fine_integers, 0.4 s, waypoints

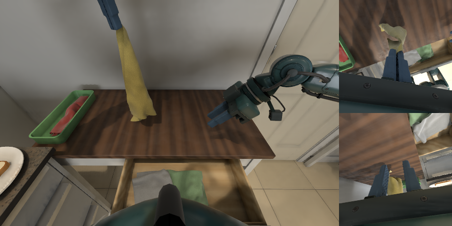R 409 -133 989, 12 57 -81, -98 20 0, 27. L 496 131 1226, 16 -13 -98, -54 -84 2, 2. Base. Head 0 42. Camera 113 0 1280, 74 0 -67, 0 -100 0
40880,-13310,98924,-16501,20179,5348,2731,49648,13147,122643,29284,-8565,2891,162,0,0,0,1,7318

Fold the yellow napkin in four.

40880,-12310,98724,-15248,19623,6026,2735,49448,11947,123643,29942,-4391,2457,213,48,2,1,2,7380
